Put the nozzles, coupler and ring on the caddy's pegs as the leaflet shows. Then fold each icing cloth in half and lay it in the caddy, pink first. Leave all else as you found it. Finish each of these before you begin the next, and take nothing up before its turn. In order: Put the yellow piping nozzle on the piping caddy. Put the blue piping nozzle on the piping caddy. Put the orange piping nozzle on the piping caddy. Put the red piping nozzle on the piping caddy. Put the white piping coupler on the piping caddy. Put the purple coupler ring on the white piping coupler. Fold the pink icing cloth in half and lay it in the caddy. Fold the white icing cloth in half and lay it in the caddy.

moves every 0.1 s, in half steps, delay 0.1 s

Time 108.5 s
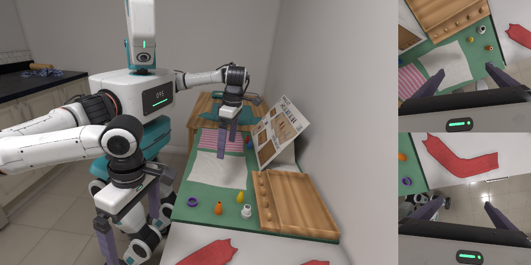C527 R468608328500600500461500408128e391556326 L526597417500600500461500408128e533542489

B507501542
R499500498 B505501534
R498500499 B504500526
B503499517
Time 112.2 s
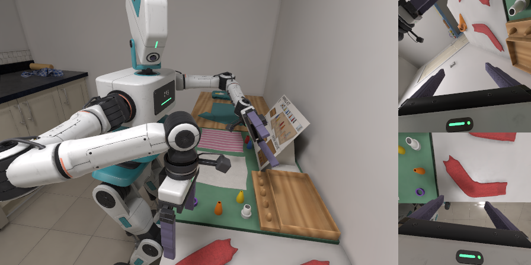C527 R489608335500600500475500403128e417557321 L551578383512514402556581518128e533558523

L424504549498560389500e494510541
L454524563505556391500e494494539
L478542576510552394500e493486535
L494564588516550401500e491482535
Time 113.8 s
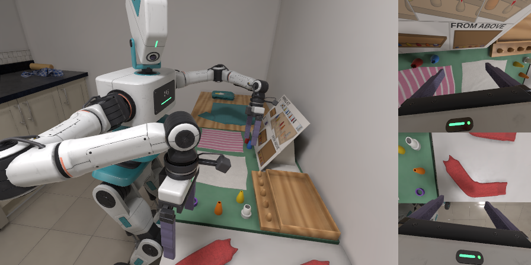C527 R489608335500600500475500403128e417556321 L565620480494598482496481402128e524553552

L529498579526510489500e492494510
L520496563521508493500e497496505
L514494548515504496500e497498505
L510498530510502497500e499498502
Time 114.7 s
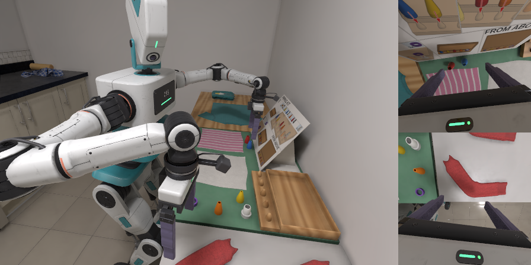C527 R489608335500600500475500403128e417557321 L571619496500600500489500401128e522552554

hold
hold
L499500498
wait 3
R512504515500498500460
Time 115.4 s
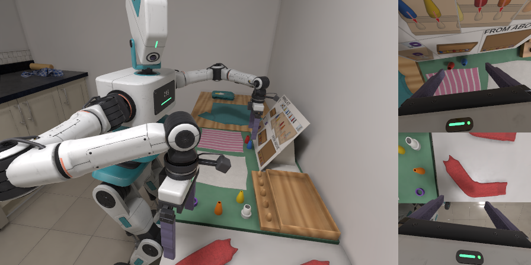C527 R489608335500600500475500403128e417557321 L571619496500600500489500401128e522552554

R529510534500498500460
R547516554500498500460
R559520569500496500460
R566524578500494500460
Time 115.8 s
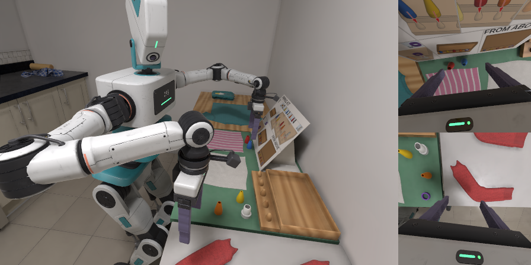C527 R499611346500600500477500403080e429554321 L571619496500600500489500401128e522552554

R568524579500494500465
R568522579501494498500e588480521
R569522581501494498500e588482527
R568522579 L500500500
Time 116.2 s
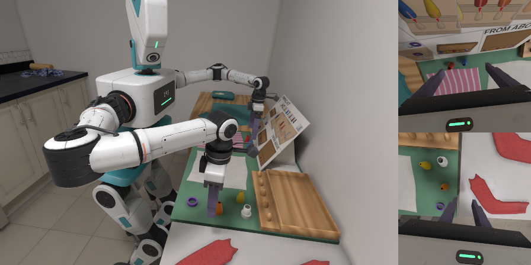C527 R514617364500600500482500402045e450550326 L571619496500600500489500401128e522553554

R568524579500496500500
R570524579501494498500
R568524579501494498500
R565522576499494498500
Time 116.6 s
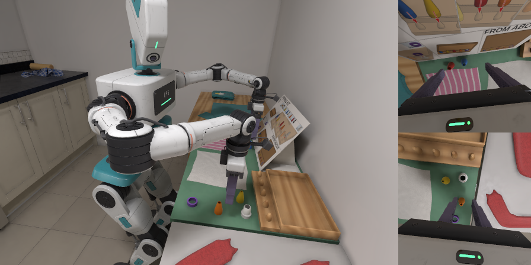C527 R528621380499600500485500401045e466550333 L571619496500600500489500401128e522553554

R562520571499496498500
R547516554501496498500
R532510535
R517504516
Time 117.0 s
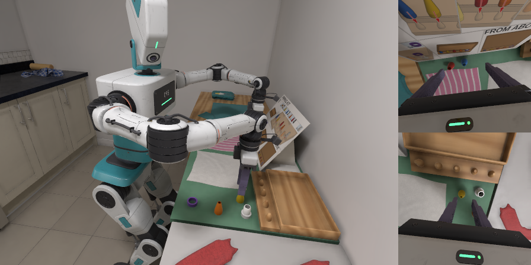C527 R540626395499600500488500401045e483552347 L571619496500600500489500401128e522553554

hold
hold
hold
hold
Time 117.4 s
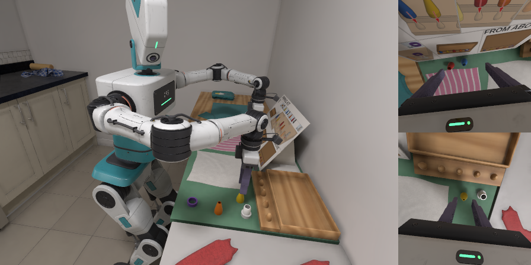C527 R541626395500600500488500401045e483552347 L571619496500600500489500401128e522553554

R499520502e502504501
R499540504e508510506
R499552504
R500554500
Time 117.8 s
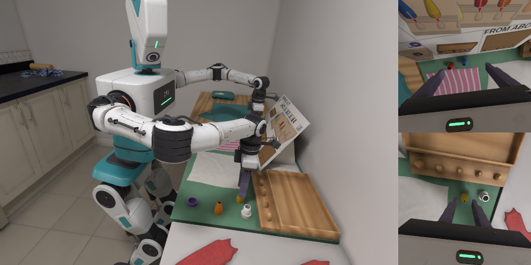C527 R541632396500600500488500401045e484553348 L571619496500600500489500401128e522552554

R500546500500498500500
R500532500
R498516501
hold
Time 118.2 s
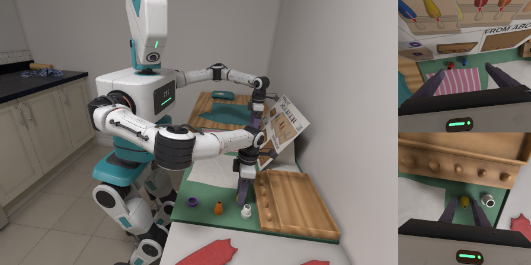C527 R540641396500600500489500401045e484558348 L571619496500600500489500401128e522552554

hold
R500498500500500500460
R500498500500500500460
R500500500500500500460
hold
R500500500500500500466
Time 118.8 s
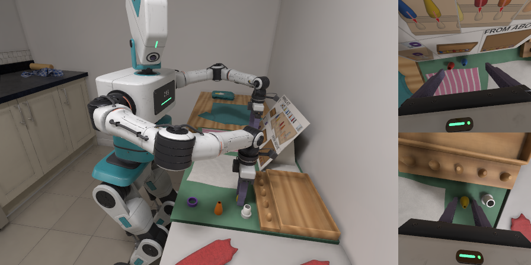C527 R540641396500600500489500401034e484558348 L571619496500600500489500401128e522552554

hold
R500498500
R502484499
R502464499
R501442502
